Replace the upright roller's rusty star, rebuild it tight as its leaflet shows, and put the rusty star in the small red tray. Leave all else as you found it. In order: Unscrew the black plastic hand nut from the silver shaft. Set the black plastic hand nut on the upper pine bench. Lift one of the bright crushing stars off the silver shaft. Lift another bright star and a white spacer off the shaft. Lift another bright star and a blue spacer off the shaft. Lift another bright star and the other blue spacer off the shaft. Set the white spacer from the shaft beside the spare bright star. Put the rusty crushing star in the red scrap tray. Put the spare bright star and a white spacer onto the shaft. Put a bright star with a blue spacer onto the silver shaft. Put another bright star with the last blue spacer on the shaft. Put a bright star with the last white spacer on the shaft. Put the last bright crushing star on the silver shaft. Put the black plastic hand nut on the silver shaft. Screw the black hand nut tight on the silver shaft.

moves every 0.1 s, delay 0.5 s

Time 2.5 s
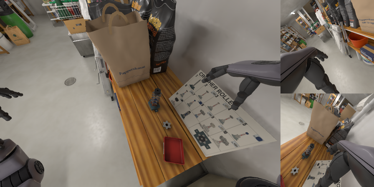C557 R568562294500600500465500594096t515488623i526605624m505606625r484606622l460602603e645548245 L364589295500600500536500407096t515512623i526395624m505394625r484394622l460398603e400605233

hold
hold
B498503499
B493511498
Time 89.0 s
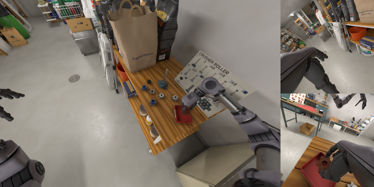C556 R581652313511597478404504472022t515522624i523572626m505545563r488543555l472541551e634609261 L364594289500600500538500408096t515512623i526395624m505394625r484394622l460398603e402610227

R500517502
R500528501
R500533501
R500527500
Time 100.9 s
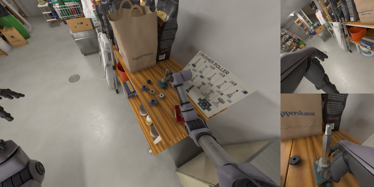C556 R554657385454589505525508596022t515521624i523572625m505545563r488543556l472540551e578635279 L364594289500600500538500408096t515512623i526395624m505394625r484394622l460398603e402610227

Rt501497500i500502500
Rt501496500i500503500
hold
Ri500501500m500499504r500499503l500499503
Ri500499500m500499506r500499505l500499504
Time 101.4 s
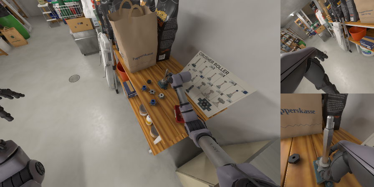C556 R554659385454588505525508596026t514519624i523575625m505545563r488543556l472540551e578635279 L364595289500600500538500408096t515512623i526395624m505394625r484394622l460398603e402610227

Ri500499500m500500506r500499505l500499505
Rt500501500m500500506r500499506l500499505
R500499500t500499500i500502500m500500505r500499505l500499504
R501493500m500499504r500499504l500499503
R503485499t500498500
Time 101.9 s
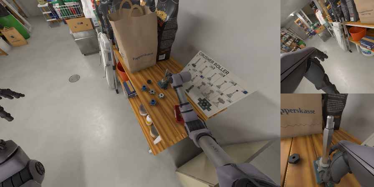C556 R554659385454588505525508596030t515516624i523577625m505544566r488542558l473539553e578635279 L364595289500600500538500408096t515512623i526395624m505394625r484394622l460398603e402610227

R510478495t500497500i500503500m500500501
R515478488500499500500m500500501
R514487474
R508497461500498501500
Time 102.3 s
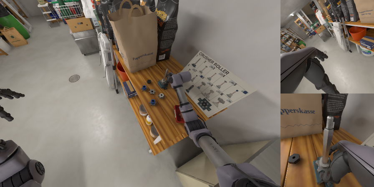C556 R554658384454588505525508596031t515515624i523578625m505544573r489540565l473538559e578635279 L364594289500600500538500408096t515512623i526395624m505394625r484394622l460398603e402610227

R498505455499497501500
R489507455
R478509458499498500500
R471511461500497500500
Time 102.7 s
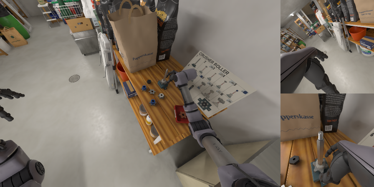C556 R559649379454589505525507597034t515513624i524580625m505543574r489540566l473538559e587635276 L364594289500600500538500408096t515512623i526395624m505394625r484394622l460398603e402610227

R466511464500497501500
R466511465499498501500
R465510466499498500500
R468509469500498500500
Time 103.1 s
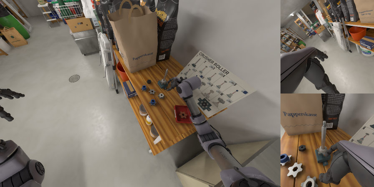C556 R555652360454589504522508597034t515512624i524581625m505543574r489540566l473538559e594642262 L364595289500600500538500408096t515512623i526395624m505394625r484394622l460398603e402610227

R476507476500498500500
R486505486
R492502494499499500500
R496501497
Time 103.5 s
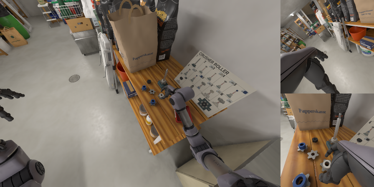C556 R541656345453588502519508598034t515512624i524581625m505543574r489540566l473538559e581652250 L364594289500600500538500408096t515512623i526395624m505394625r484394622l460398603e402610227

R499500499
hold
hold
hold
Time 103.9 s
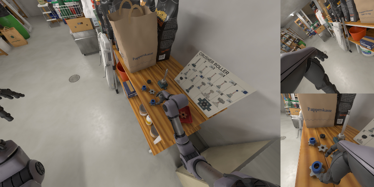C556 R534659337453588501518508598034t515512624i524581625m505543574r489540566l473538559e570655243 L364594289500600500538500408096t515512623i526395624m505394625r484394622l460398603e402610227

R497504500
R493510499t500503500i500498500
R488517499500501500500
R486521500t501512499i499489499m500500498r500500499l500500499
R489519500t500501500i500498500m500501500r500500501l500500501
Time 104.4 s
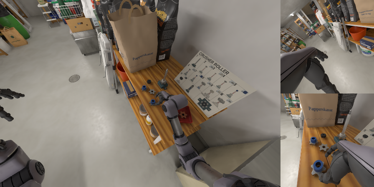C556 R534659337453588501517508598034t515512624i524581625m505543574r489540566l473538559e570655243 L364595289500600500538500408096t515512623i526395624m505394625r484394622l460398603e402610227

R496514500t500508499i499492499m500500499r500500499l500500499
R500508500t499496501i500504501m500500501r500500501l500500501
hold
Rt500496500i500504500
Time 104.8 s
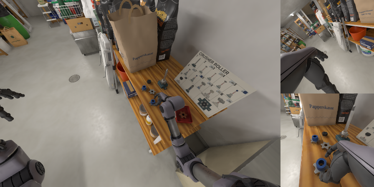C556 R529665336453588501518508598028t515517624i523577625m505543574r489540565l473538559e563656239 L364594289500600500538500408096t515512623i526395624m505394625r484394622l460398603e402610227

Rt500502500i500499500
Rt500506500i499495500
Ri499496500
Rt500505500i499495500
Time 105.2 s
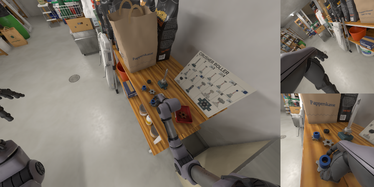C556 R528669337453588501518508598028t515517625i523575626m505544574r489540566l473538560e562656238 L364594289500600500538500408096t515512623i526395624m505394625r484394622l460398603e402610227

Rt501506499i500494499l500500499
Rt502517496i499483496m500500497r500500497l500500498
Rt503527492i498474491l500500497
Rt503525493i498475492m500500497r500500497
Rt503515497i499484496m500500497r500500497l500500498
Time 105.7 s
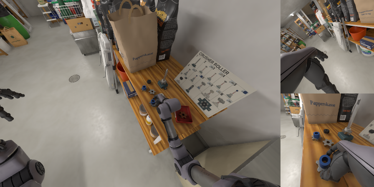C556 R528669336453588502518508598024t514520625i523574626m505544574r489540566l473538560e562656238 L364595289500600500538500408096t515512623i526395624m505394625r484394622l460398603e402610227

Rt502511498i499488497m500500497r500500497l500500498
Rm500500497r500500497l500500498
Rm500500497r500500497l500500498
Rm500500497l500501498
R500499500t503512498m500500497r500501497l500501498
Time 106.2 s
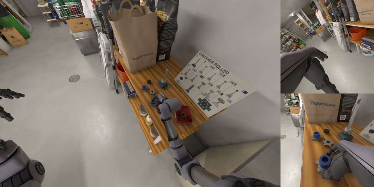C556 R528669336453588501518508598021t514522624i523573625m505544570r489540562l473538557e562656238 L364594289500600500538500408096t515512623i526395624m505394625r484394622l460398603e402610227

R500493500
R501484501m500501498l500501498
R504471508t503514497i499486497m500501498r500502499
R508462516500501500500
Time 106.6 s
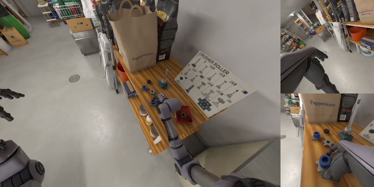C556 R528669336453588501518508598022t514522624i523573625m505544566r489540559l473538554e562656238 L364594289500600500538500408096t515512623i526395624m505394625r484394622l460398603e402610227

R513459524t503517496i499483496l500501499
R515460528500501500500t503519495i499480495
R517460530500502500500t503522494i498478494
R517461529t504525493i498475492
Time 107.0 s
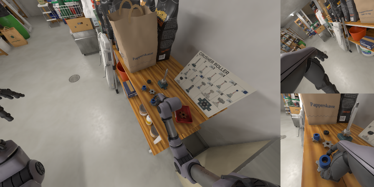C556 R529662337453588501518508598023t514521624i523573625m505545564r488542556l472539552e563655241 L364594289500600500538500408096t515512623i526395624m505394625r484394622l460398603e402610227

R517461529500501500500t505527492i498473491
R516461530500502500500
R516461530
R517460530501502500500
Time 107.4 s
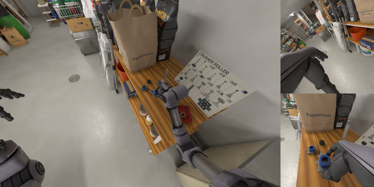C556 R535645349453588502520508598022t514522624i523573625m505545563r488543556l472540551e569649259 L364594289500600500538500408096t515512623i526395624m505394625r484394622l460398603e402610227

R518462531
R517469532
R519482534500501500500
R519497533
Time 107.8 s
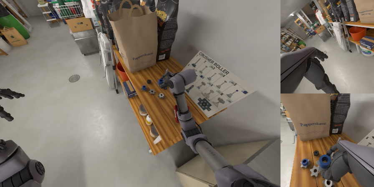C556 R541629362453588503522508597021t513522624i523573625m505545563r488543556l472540551e574638276 L364594289500600500538500408096t515512623i526395624m505394625r484394622l460398603e402610227

R515505526
R510506518
R504505509
hold
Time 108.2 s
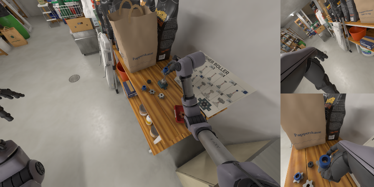C556 R549616376453588504524508597021t513522624i523573625m505545563r488543556l472540551e577625289 L364594289500600500538500408096t515512623i526395624m505394625r484394622l460398603e402610227

hold
hold
hold
R500506500500501500500
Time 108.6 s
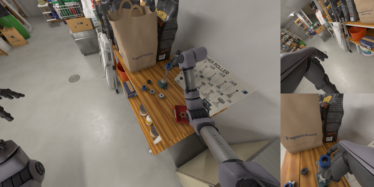C556 R554618384453588504524509597021t513522624i523573625m505545563r488543556l472540551e577621292 L364595289500600500538500408096t515512623i526395624m505394625r484394622l460398603e402610227

R500513500500502500500
R500518500
R501517500t507527492i498472491
R501513500
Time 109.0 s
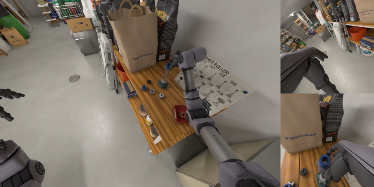C556 R553618384453588504524508597021t513522624i523573625m505545563r488543556l472540551e577622292 L364594289500600500538500408096t515512623i526395624m505394625r484394622l460398603e402610227

R500509500
hold
hold
hold
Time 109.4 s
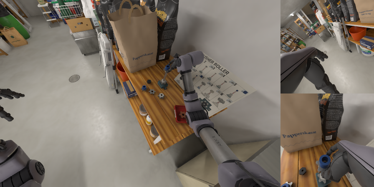C556 R553625384454588505526508596021t513522624i523573625m505545563r488543556l472540551e578625289 L364594289500600500538500408096t515512623i526395624m505394625r484394622l460398603e402610227

hold
R500507500
R500516500
R499528499
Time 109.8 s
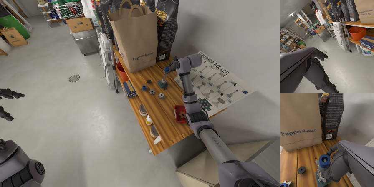C556 R554627384454588505526508596021t514523624i523573626m505545563r488543556l472540551e578626288 L364594289500600500538500408096t515512623i526395624m505394625r484394622l460398603e402610227

R499537500
R500543499
R500540499
R499530500
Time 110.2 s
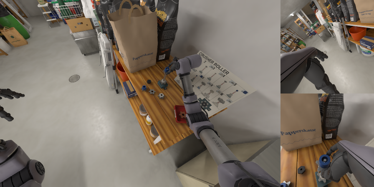C556 R554631384454588505526508596021t514523624i523573626m505545563r488543556l472540551e578627287 L364595289500600500538500408096t515512623i526395624m505394625r484394622l460398603e402610227

R499520500t504520495i498479494
R499509500t501507499i499493499
Rt500499500i500501500
hold
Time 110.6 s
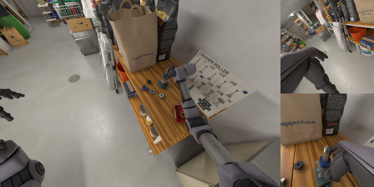C556 R554647384454588505526508596021t515523624i523573626m505545563r488543556l472540551e578633282 L364594289500600500538500408096t515512623i526395624m505394625r484394622l460398603e402610227

Rt501500500i500501500
Rt501500500
Rt501497500i500502500
Rt500496500i500503500
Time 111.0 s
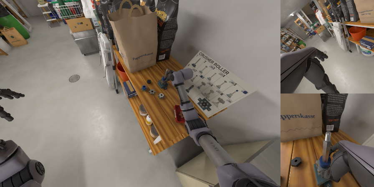C556 R553652385454588505526508596024t514521624i523575626m505545563r488543556l472540551e578634280 L364594289500600500538500408096t515512623i526395624m505394625r484394622l460398603e402610227

Ri500503500
Rt500497500i500501500m500499504r500499503l500499503
Ri500499500m500500506r500498506l501498505
Rt501500500i500498500m500500506r500497507l501498506
Rm500500506r500499506l500499505
Rm500499505r500500504
Rm500499504l500500502
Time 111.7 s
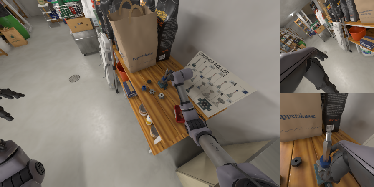C556 R553652384454588505526508596030t514517624i523578626m505545563r488543556l472540551e578634280 L364595289500600500538500408096t515512623i526395624m505394625r484394622l460398603e402610227

R501498500t500498500i500502500
R502491499m500500501
R505483498i500501500r500499501
R511479493t500497500i500502500
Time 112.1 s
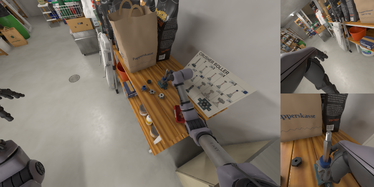C556 R553652384454588505526508596029t515516624i523577626m505544571r489540564l473538558e578634280 L364594289500600500538500408096t515512623i526395624m505394625r484394622l460398603e402610227

R516481484i500502500
R515493469500498500500
R508505460
R491509465500497501500
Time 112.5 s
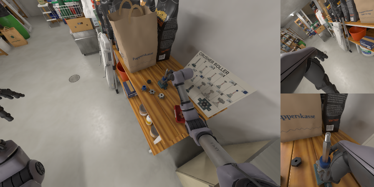C556 R554650384454588505526508596031t515515624i523578626m505543574r489541565l473538559e579633281 L364594289500600500538500408096t515512623i526395624m505394625r484394622l460398603e402610227

R474507477500497501500
R458507491499497500500
R450509501499497500500
R447513508
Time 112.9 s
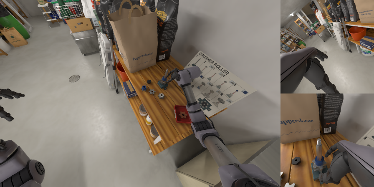C556 R560644375454589505525507597034t515512624i523580626m505543574r489540566l473538559e592636273 L364595289500600500538500408096t515512623i526395624m505394625r484394622l460398603e402610227

R449517510500498500500
R450519510500497500500
R452518510
R463514508500499500500
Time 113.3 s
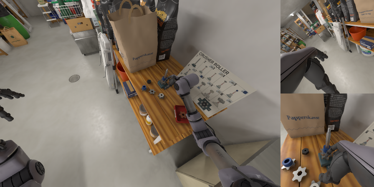C556 R547648367453588503521508597034t515512624i523580626m505543574r489540566l473538559e579642270 L364595289500600500538500408096t515512623i526395624m505394625r484394622l460398603e402610227

R477509505500499500500
R490504503
R495502501
R498501501501500500500
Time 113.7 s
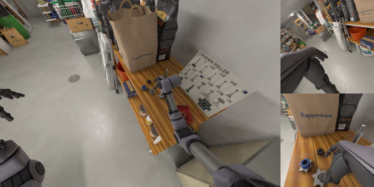C556 R526655370453588501517508598034t515512624i523580626m505543574r489540566l473538559e556642271 L364594289500600500538500408096t515512623i526395624m505394625r484394622l460398603e402610227

hold
hold
hold
R498504500
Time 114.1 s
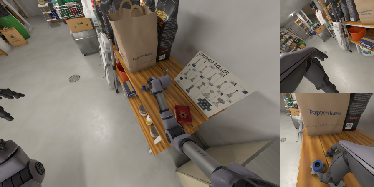C556 R516658372453588500516509598034t515512624i523580626m505543574r489540566l473538559e551640272 L364594289500600500538500408096t515512623i526395624m505394625r484394622l460398603e402610227

R494509500t500502500i500498500
R488517501t500504500i500497500
R485521501t500513499i499488498m500500498r500501498l500500499
R489519500t500501500i500499500m500500501r500501500l500500501
R496514500t500498500i500502500m500500501l500500501
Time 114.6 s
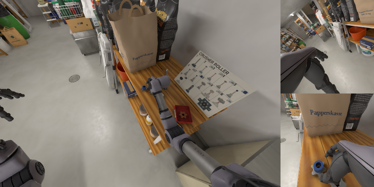C556 R516659372453588501516508598034t515512624i523580626m505543574r489540566l473538559e550641271 L364594289500600500538500408096t515512623i526395624m505394625r484394622l460398603e402610227

R499508500r500500501
hold
hold
Rt500502500i500499500
